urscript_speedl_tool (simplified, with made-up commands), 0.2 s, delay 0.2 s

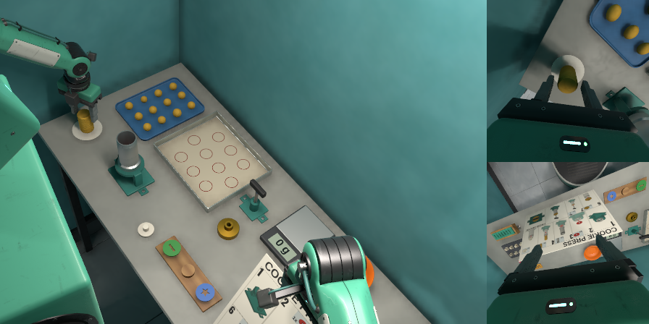R 190 884 333, 0 100 0, -49 0 87, 110. L -347 1208 1037, 0 100 0, 90 0 -43, 56. Base. Camera 1281, 8 80 59, 100 -9 0

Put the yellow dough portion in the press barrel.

right: speedl(in_tool([0.000, 0.000, 0.000, 0.00, 0.00, 0.00]), a=5)
right: rq_move(0)
left: speedl(in_tool([-0.003, -0.004, -0.003, 0.00, 0.00, 0.00]), a=5)
left: rq_move(179)
set_base([0.000, 0.000, 0.00])
